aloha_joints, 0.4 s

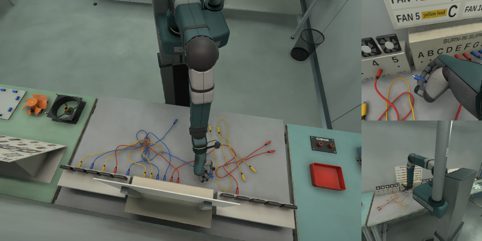R joints 2 74 97 -41 64, 662 20 45, 45 53 -72, 66 -74 -14, 0, tips 18 35 106, 19 56 108, 7 45 63. Torso joints 867. Base. Camera 790 -132 943, -44 6 -90, 17 98 -1
[0.029, 1.299, 1.697, -0.708, 1.126, 0.00, 0.018, 0.035, 0.106, 0.019, 0.056, 0.108, 0.007, 0.045, 0.063, 0.867, 0.000, 0.000, 0.000]

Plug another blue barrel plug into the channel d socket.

[0.053, 1.242, 1.689, -0.436, 1.633, 0.00, 0.020, 0.050, 0.098, 0.022, 0.042, 0.099, 0.007, 0.045, 0.063, 0.867, 0.000, 0.000, 0.000]
